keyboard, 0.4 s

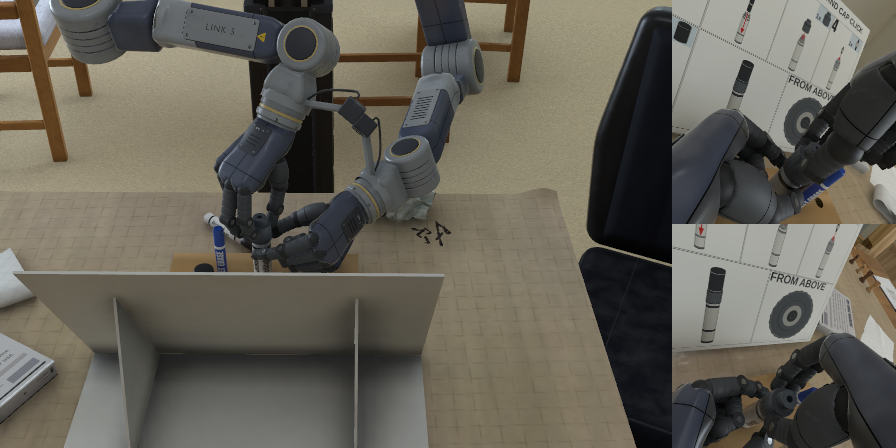R -103 696 920, 1 100 0, -69 0 -72, 19, tips 15 29 124, 23 64 125, 6 64 125, -10 43 56, -22 42 51. L -101 729 921, -95 31 2, 2 -1 100, 9, tips 15 -30 124, 15 -63 126, 6 -44 67, -10 -42 60, -21 -41 54. Base. Camera 1691, 0 60 80, 100 1 0

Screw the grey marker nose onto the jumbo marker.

R> d1 w2 e28 x15 thumb -1 -3 1 index 0 3 0 middle 0 2 1 ring -1 1 0 L> d1 x9 thumb 0 4 1 index 0 -3 0 middle 0 0 1 ring 0 1 1 little 0 1 2
